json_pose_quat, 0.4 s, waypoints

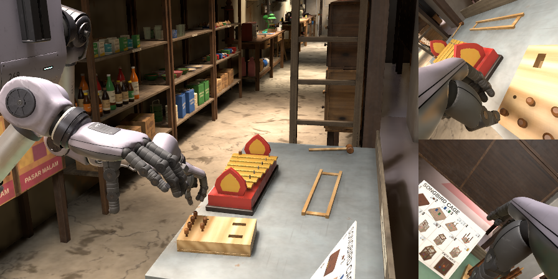R 522 -326 439, 36 1 -93, 92 14 35, 96, tips 15 -12 123, 26 105 124, 5 106 125, -16 106 122, -40 102 103. L 329 391 108, 0 1 -100, -47 -88 -1, 25, tips 15 -27 125, 22 -67 126, 5 -66 126, -11 -40 66, -27 -38 60. Base. Camera 833 -939 728, -31 91 -29, 95 31 -3
{"right": {"position": [0.522, -0.326, 0.439], "rotation": [0.135, 0.645, 0.742, 0.122], "gripper": 0.096, "thumb": [0.015, -0.012, 0.123], "index": [0.026, 0.105, 0.124], "middle": [0.005, 0.106, 0.125], "ring": [-0.016, 0.106, 0.122], "little": [-0.040, 0.102, 0.103]}, "left": {"position": [0.329, 0.391, 0.108], "rotation": [0.003, -0.970, 0.242, 0.002], "gripper": 0.025, "thumb": [0.015, -0.027, 0.125], "index": [0.022, -0.067, 0.126], "middle": [0.005, -0.066, 0.126], "ring": [-0.011, -0.040, 0.066], "little": [-0.027, -0.038, 0.060]}, "base": [0.000, 0.000, 0.000]}

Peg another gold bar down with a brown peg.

{"left": {"position": [0.329, 0.388, 0.064], "rotation": [0.000, -0.968, 0.250, -0.001], "gripper": 0.024, "thumb": [0.015, -0.027, 0.124], "ring": [-0.012, -0.040, 0.065]}}
